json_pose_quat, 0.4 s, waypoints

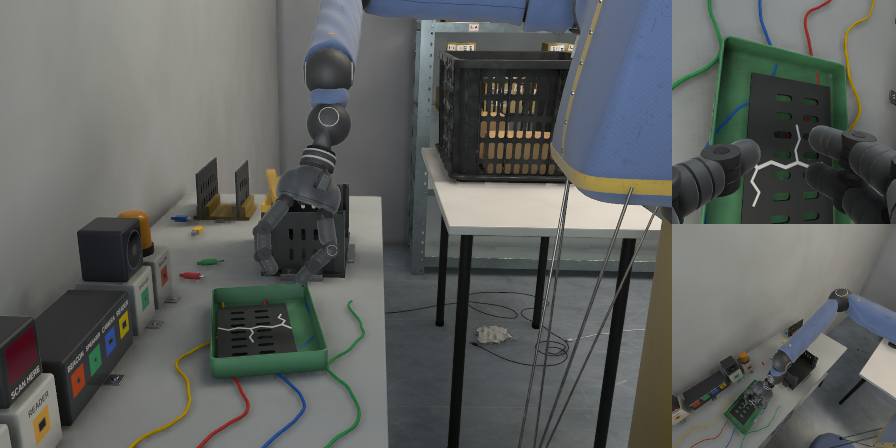R 651 340 117, 18 52 -84, 89 27 36, 35, tips 0 -30 176, 15 28 178, -15 28 178. Base. Camera 410 1340 516, 15 -94 -30, -99 -16 0
{"arm": {"position": [0.651, 0.340, 0.117], "rotation": [0.073, -0.536, -0.795, -0.275], "gripper": 0.035, "thumb": [0.000, -0.030, 0.176], "index": [0.015, 0.028, 0.178], "middle": [-0.015, 0.028, 0.178]}, "base": [0.000, 0.000, 0.000]}

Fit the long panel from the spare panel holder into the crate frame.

{"arm": {"position": [0.659, 0.329, 0.219], "rotation": [0.074, -0.537, -0.796, -0.269], "index": [0.015, 0.028, 0.177]}}
